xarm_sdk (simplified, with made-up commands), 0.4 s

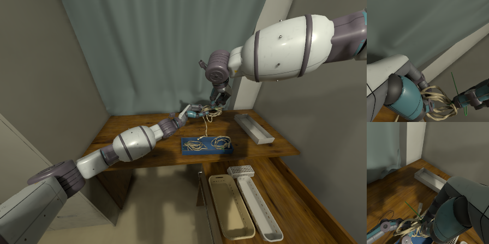R 755 -164 440, 22 24 -95, 45 -89 -12, 0, tips 23 50 152, 26 65 154, 9 56 78. L 790 -133 381, -3 -100 -1, -99 3 -17, 0, tips 23 -51 151, 30 -67 153, 6 -67 152. Base. Head 0 36. Camera 174 0 750, 81 0 -58, 0 -100 0
right.set_servo_cartesian([754.8, -163.8, 439.9, -172.8, -17.6, 24.7])
right.set_gripper_position(0)
right.move_thumb(22.7, 50.0, 151.7)
right.move_index(26.0, 65.3, 153.7)
right.move_middle(8.8, 55.5, 78.3)
left.set_servo_cartesian([790.1, -132.6, 380.9, -92.2, -80.4, -179.4])
left.set_gripper_position(0)
left.move_thumb(23.1, -51.2, 150.9)
left.move_index(29.7, -67.3, 152.6)
left.move_middle(5.6, -67.2, 151.6)
base.move(0.0, 0.0, 0.0)
head.move(0.1, 35.6)

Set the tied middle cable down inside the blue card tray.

right.set_servo_cartesian([745.5, -157.7, 439.0, -178.0, -6.2, 50.7])
right.move_thumb(22.8, 56.6, 149.7)
right.move_index(26.9, 58.5, 151.3)
right.move_middle(8.8, 55.6, 78.1)
left.set_servo_cartesian([787.5, -132.2, 379.0, -115.9, -80.1, -172.7])
left.move_thumb(24.6, -71.4, 141.8)
left.move_index(29.1, -53.7, 146.8)
left.move_middle(6.0, -62.8, 149.9)
base.move(0.0, 0.2, 0.0)
